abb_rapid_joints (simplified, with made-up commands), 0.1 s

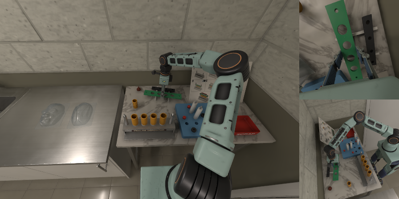R joints 34 61 61 82 -55 68 -44, 609 11 53, 0 0 -100, 98 -20 0, 51. Torso joints 411. Base. Camera 0 132 647, 68 -2 -74, -3 -100 0
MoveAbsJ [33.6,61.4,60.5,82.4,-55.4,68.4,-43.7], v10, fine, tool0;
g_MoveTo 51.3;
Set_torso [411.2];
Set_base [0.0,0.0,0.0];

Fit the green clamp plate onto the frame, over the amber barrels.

MoveAbsJ [34.8,58.2,64.1,81.4,-53.1,73.1,-44.6], v300, fine, tool0;
g_MoveTo 41.5;
Set_torso [412.0];
